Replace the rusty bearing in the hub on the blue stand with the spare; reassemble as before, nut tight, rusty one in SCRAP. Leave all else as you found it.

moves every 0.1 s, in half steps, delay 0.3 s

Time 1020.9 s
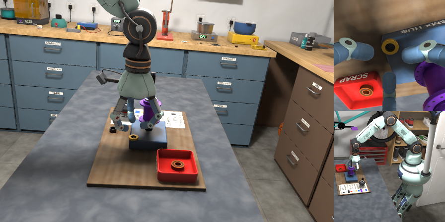C523 R486582414500600500568500573034t500470635i520512631m481511631e419465413

Ri501501500
hold
hold
R501518502
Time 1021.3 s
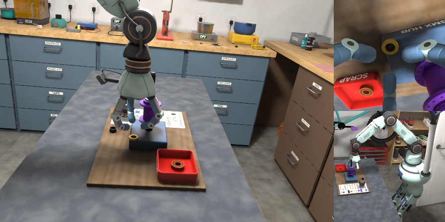C523 R486582414500600500568500573035t500474633i522513633m478513633e419465413

R500534503502500499500
R498532501
R499522498
R500516500
R501516502
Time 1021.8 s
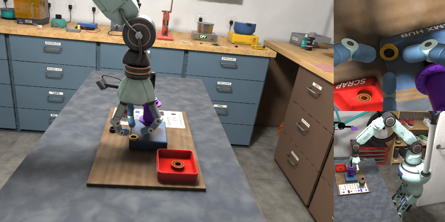C523 R486587414500600501568499573035t500474633i522513633m478513633e421467413

hold
R500504500
hold
hold
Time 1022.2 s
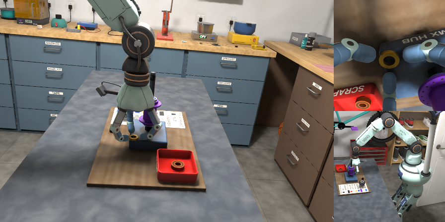C523 R486590414500600501568499573035t500474633i522513633m478513633e423469413

R500502500
R500504500t500505500i496497500m505497500
hold
Rt500505500i496498500
Rt500503500i496498500m505497500
Rt500503500i496498500m505497500
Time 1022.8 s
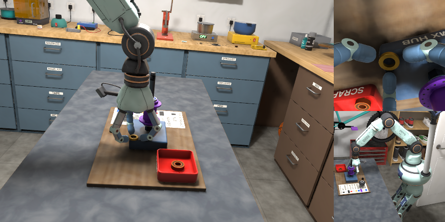C523 R486591414501600501568499573035t500474633i522513633m478513633e423469413

Rt500503500i496498500
Rt500504500i496498500m505497500
Rt500500499i498499498m502499498
Rt500502497i496497496m505497496
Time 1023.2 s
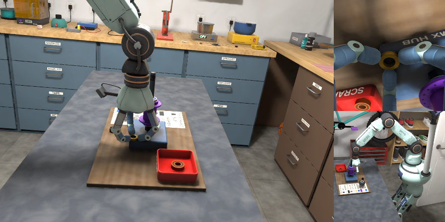C523 R486591414501600501568499573023t500480633i517510633m484509633e423469413

hold
Rt500502498i496498498
Rt500502499m504498498
hold
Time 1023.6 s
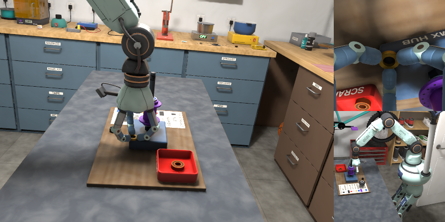C523 R486591414501600501568499573020t500481633i516509633m485509633e423469413

Ri497498499
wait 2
R500498500
R500492500
R500488500
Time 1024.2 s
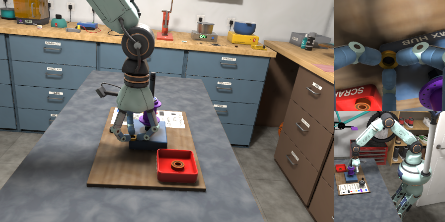C523 R486591414501600501568499573019t500481632i515508632m486508632e423469413

R500486500i497498498m503499498
R500490500
hold
hold
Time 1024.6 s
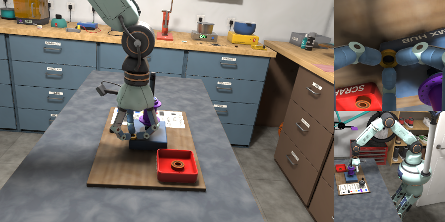C523 R486590414501600501568499573019t500481632i515508632m486508632e422468413

hold
R500476500
R500452500
R502434499
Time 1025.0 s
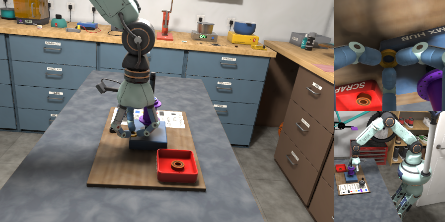C523 R486588414501600501568499573019t500481632i515508632m486508632e422468413

R500424500
R500418500
R500420500
R502420499
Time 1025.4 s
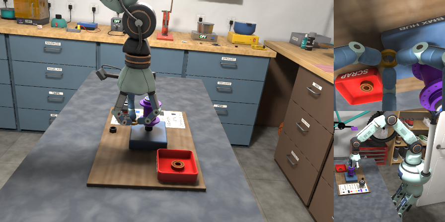C523 R486577414501600501568499573019t500481632i515508632m486508632e418463413

R503418500
R505424506i497497497m502498499
R510432513
R518450524
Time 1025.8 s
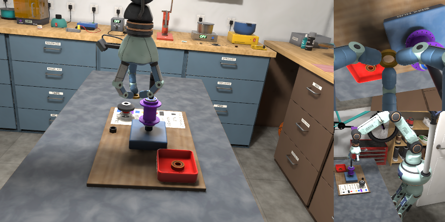C523 R487559414501600501568499573019t500481632i515508632m486508632e411456413

R526472535
R531490544
R531500544498500501500
R526502538
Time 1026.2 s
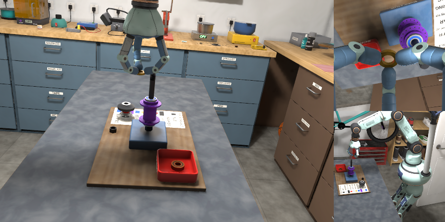C523 R489546418501600501568499573019t500481632i515508632m486507632e407454414

R522502529
R513502518
R508500507
hold
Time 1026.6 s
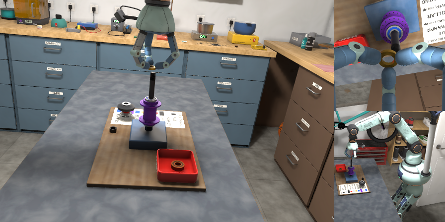C523 R495546427500600500568500573019t500481632i515508631m486507632e412458418

hold
hold
R498508501
R497514500
R499514498
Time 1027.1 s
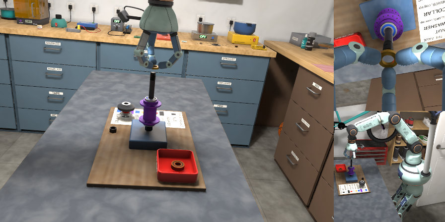C523 R497546428500600500568500573019t500481632i515508631m486507632e414460419

R499510498
R500508500i498497499
R500508500
hold
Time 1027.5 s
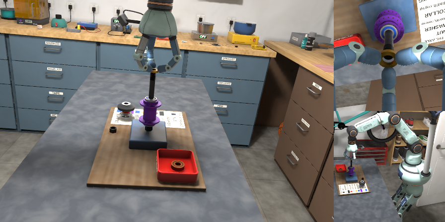C523 R496548428500600500568500573019t500481632i515508631m486507632e414460419

R500502500
hold
hold
hold
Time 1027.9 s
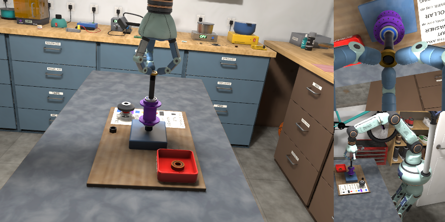C523 R496550428500600500568500573019t500481632i516507632m486507632e414460419

R500520500
R500540500
R500552500
R500552500
R500544500
R500534500
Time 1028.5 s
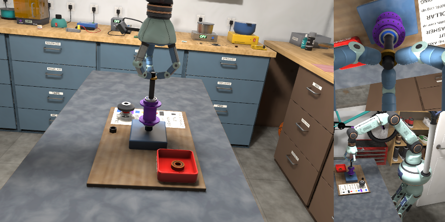C523 R496554428500600500568500573019t500481632i516507632m486507632e416461419

R500528500
R500522500i498499499m501499499
R500512500t500501500i499500500
Rt500499500i501501500m499501500
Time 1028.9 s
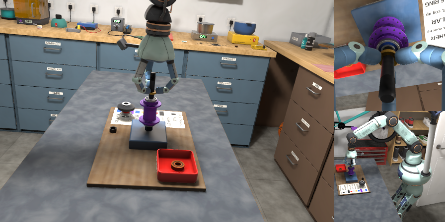C523 R496564428500600500568500573019t500481632i516507632m486507632e418464420

Rt500496500i503502500m497502500
Rt500494500i505503500m495503500
R500500500500502500500t500492500i508505500m490506500
Ri507505500
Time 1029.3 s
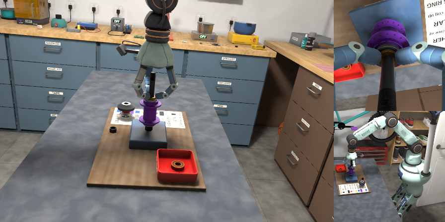C523 R496567428500600500568500573019t500481632i516507632m486507632e419465420

R500500500
Ri502502501m498502501
R500498500
R498482501
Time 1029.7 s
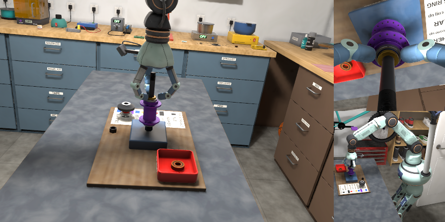C523 R496567428500600500569500572035t500473632i522511632m478512632e419465420

R497468500
R497462500
R499468498
R500482500
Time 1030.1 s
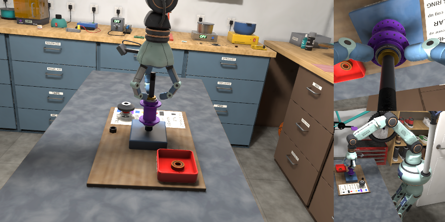C523 R496565428500600500569500572040t500472632i524513633m476514633e419465420

hold
hold
hold
Rt500498503i502502502m498501502
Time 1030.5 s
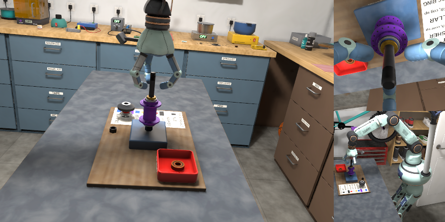C523 R496559428500600500569500572040t500472632i524513633m476514633e417462419

Rt500487511i512507510m488507510
Rt500473515i529517515m471517515
Rt500454512i538522512m461522512
Rt500461505i535520505m465520505
Rt500474499i522513499m478513499
Rt500489498m490506498
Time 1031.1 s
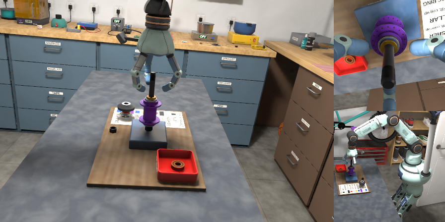C523 R496559428500600500569500572065t500460642i535520642m465520642e417462419

hold
hold
R500470500500492500500t500512500i490495500m510494500
R500440500500482500500
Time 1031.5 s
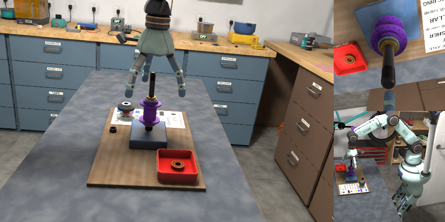C523 R496559428500600500569500572142t500420647i570540647m430540647e417462419

R498424501500478500500t500511499i491495499m509495499
R496428508500476500500t500507499i492495499m508495499
R484450529500472500500t500506499i491495499m509495499
R467478552500470500500t500505500i490494500m510494500
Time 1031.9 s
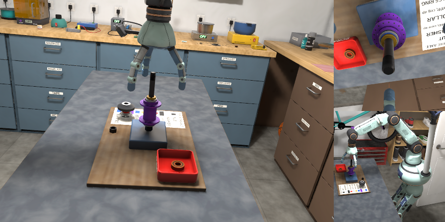C523 R496553428500600500564500577129t500428647i563537648m437536648e415460419

R452498576500466503500t500506500i489494500m511494500
R445508589501460502500t500507500i489493500m511494500
R443524591500452500500t500508500i490494500m511494500
R447544583500448500500t500508500i490494500m510494500
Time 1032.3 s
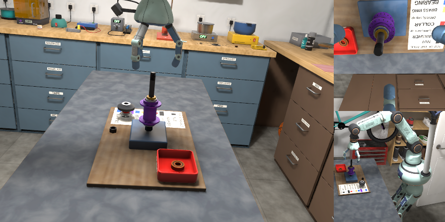C523 R492542434501600500548500588108t500436646i553531646m447530646e409456421

R460572563501444502500t500508500i490494500m510494500
R474594542501440502500t500508500i496498500m504497500
R487608520501442502500t500509500i496498500m504498500
R495606506503450500500t500512500i498499500m502499500
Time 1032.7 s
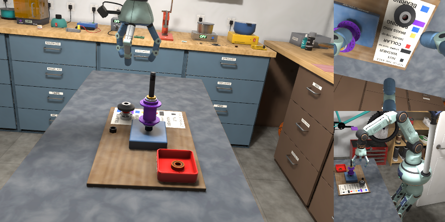C523 R480547453500600499515501599084t500444646i541524646m460524647e404453428

R498586501502462499500t500508499i488493497m512493497
R500558500500474500500t500503500i499499500m501499500
R499532498500486500500t500509498i488493497m511493497
R502512499t500501500i504502501m495503501
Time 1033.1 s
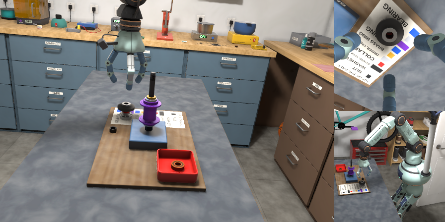C523 R477569459500600500473500596068t500455647i535521647m465520647e410458432

R500500500500498500500t500501501i504502501
R500500500
hold
hold
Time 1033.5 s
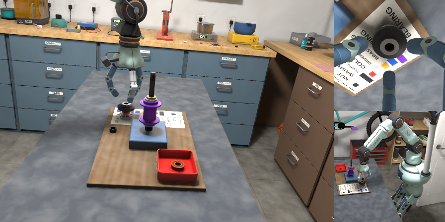C523 R477577459500600500461500592050t500464645i527516645m473515645e413462434

R500526500
R500552500
R500562500
R500556500
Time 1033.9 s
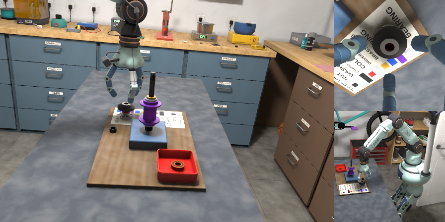C523 R477577459500600500461500592061t500461647i533519647m466519646e413462434

R497546500
R500532500
R500516500
hold
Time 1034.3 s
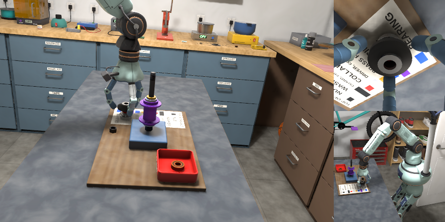C523 R477589459499600500461500592061t500461647i534519647m466519646e418468435

hold
Rt500506499i496498500m504498500
hold
Rt500506500i496498500
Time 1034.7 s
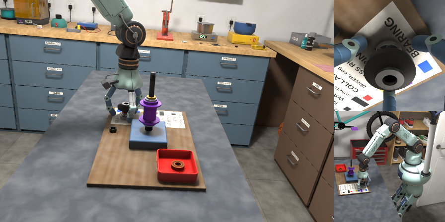C523 R477593459500600500461500592061t500461647i534519647m466519646e420470436

Rt500504500i496498500m504498500
Rt500504500i496498500m504498500
Rt500505500i496498500
Ri496498500m503498500
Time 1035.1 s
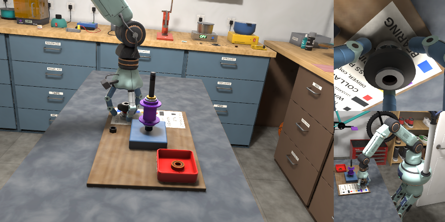C523 R477593459500600500461500592052t500467646i530517646m470518646e420470436

Rt500504500i496498500m503498500
Rt500505500i496498500m503498500
Ri496497500m503498500
Rt500499500i496497500m503498500
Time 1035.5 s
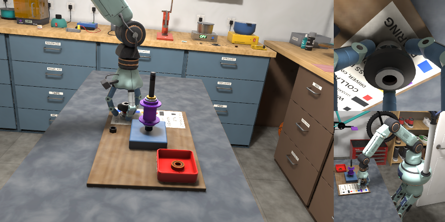C523 R477593459500600500461500592043t500472646i526515646m473516646e420470436

Rt500499500i496497500m503498500
Ri499500500m503498500
Rt500505499i495497498m504498499
Rt500510497i489494495m510495496
Rt500513495i485491492m514492493
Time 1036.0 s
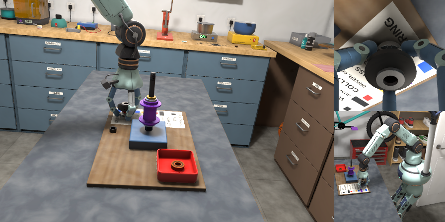C523 R477593459500600500461500592035t500474647i521512647m477513646e420470436

Ri486492493
Rt500510496
hold
Ri487493494
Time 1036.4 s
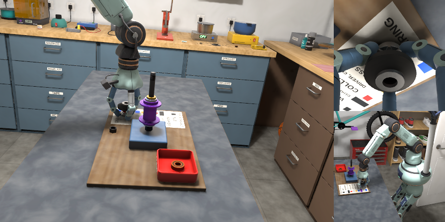C523 R477593459500600500461500592030t500477646i519511646m479512646e420470436

Rm512493495
R500496500
R500480500
R500458500
R500432500
R500410500t500510496i486492494m514493494
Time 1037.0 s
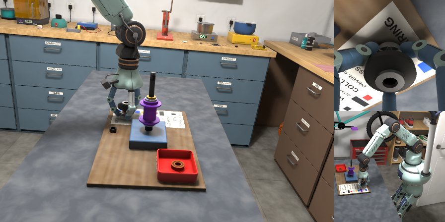C523 R477593459500600500461500592030t500477646i519511646m479512646e420470436

R501394502t500512495i484491492m516491493
R502388499t500514494i482490491m518490491
R504390495i481490490
R509392488m518490491
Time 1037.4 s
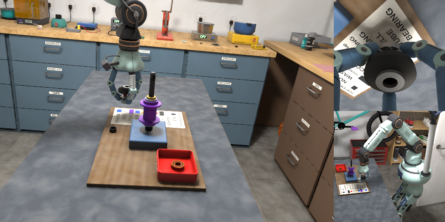C523 R477577459500600500461500592030t500478646i519511646m479512646e414463434

R520400470
R533416450
R544442429
R553466415
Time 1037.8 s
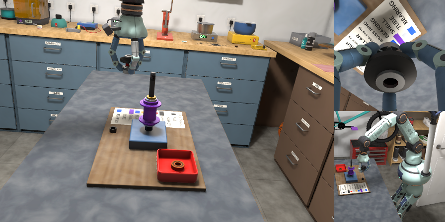C523 R478553457500600500461500592029t500478646i519511646m479512645e405454430

R555486411500502500500
R553498417
R540502437
R526502458
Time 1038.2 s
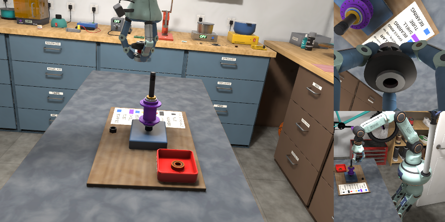C523 R488542441500600500461500592029t500478646i519511646m479512645e406454424

R513500480
R504500495
hold
hold
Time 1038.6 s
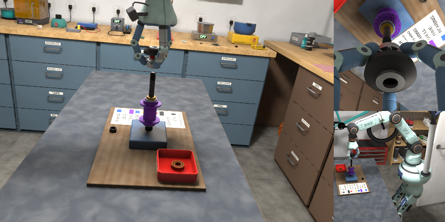C523 R496542429500600500461500592029t500478646i519511646m479512645e412458419

R500506497
R499514496
R498516497
R499512498
R500510500
